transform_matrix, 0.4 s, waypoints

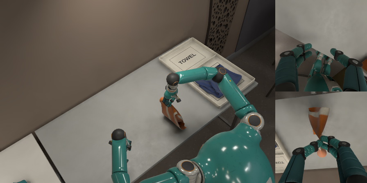R 496 2 1034, 7 1 -100, 0 100 1, 0, tips 0 -4 143, 12 6 145, -12 6 145. L 406 386 958, 0 -10 -99, 57 -82 8, 49, tips 0 34 145, 12 -33 147, -12 -33 147. Base. Camera -257 657 2367, 55 -32 -77, -57 -82 -7
right matrix: -0.997 -0.001 0.074 0.496 0.000 1.000 0.008 0.002 -0.074 0.008 -0.997 1.034; gripper: 0.000; thumb: 0.000 -0.004 0.143; index: 0.012 0.006 0.145; middle: -0.012 0.006 0.145
left matrix: 0.825 0.565 -0.002 0.406 0.562 -0.821 -0.100 0.386 -0.058 0.082 -0.995 0.958; gripper: 0.049; thumb: 0.000 0.034 0.145; index: 0.012 -0.033 0.147; middle: -0.012 -0.033 0.147
base: 0.000 0.000 0.000

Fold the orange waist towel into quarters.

right matrix: -0.997 0.000 0.075 0.500 0.000 1.000 0.006 -0.025 -0.075 0.006 -0.997 1.070; thumb: 0.000 0.010 0.135; index: 0.012 -0.007 0.139; middle: -0.012 -0.007 0.139
left matrix: 0.825 0.565 -0.001 0.406 0.563 -0.821 -0.100 0.386 -0.057 0.082 -0.995 0.959; thumb: 0.000 0.033 0.145; index: 0.012 -0.034 0.147
